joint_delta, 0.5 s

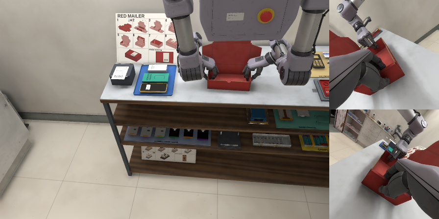R joints -12 -1 98 48 -84 -91, 296 -120 43, 2 20 -98, 6 98 20, 3, tips 14 37 124, 21 55 125, 5 55 124, -12 43 55, -28 40 51. L joints -7 -8 94 36 -90 -95, 308 93 40, -1 -12 -99, 6 99 -12, 14, tips 14 -34 123, 22 -63 125, 5 -63 124, -12 -42 56, -28 -40 51. Torso joints 673. Base. Camera -861 133 987, 69 14 -71, 10 -99 -9

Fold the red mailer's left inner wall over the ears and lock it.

R500499494501503496497t507537481i498474486m500482488r500499501l500500500 L500523497539501501487t506462479i499517493m500514493r500500500l500500500 B500500500
